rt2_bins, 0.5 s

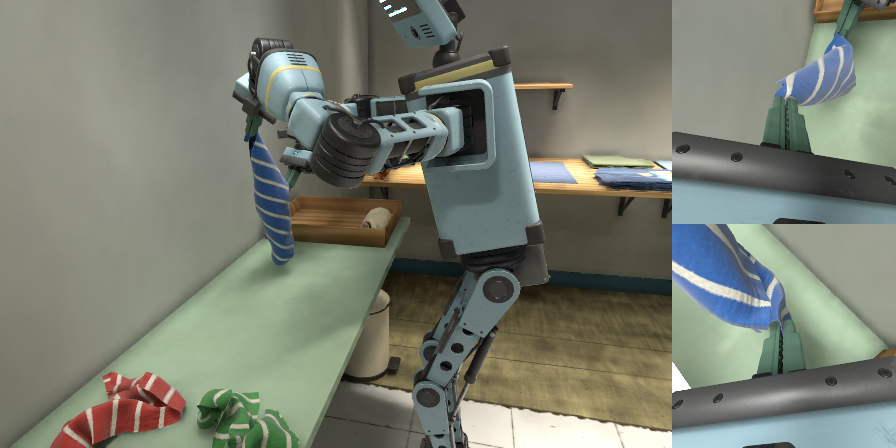R 477 102 210, 32 52 -79, 86 -52 1, 2. L 475 277 404, 50 -44 -75, -83 -1 -55, 2. Base. Camera -32 1307 548, 27 -91 -32, -96 -28 -3

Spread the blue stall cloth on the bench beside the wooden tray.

0 136 115 139 107 143 149 254 135 138 114 117 157 187 255 128 128 128
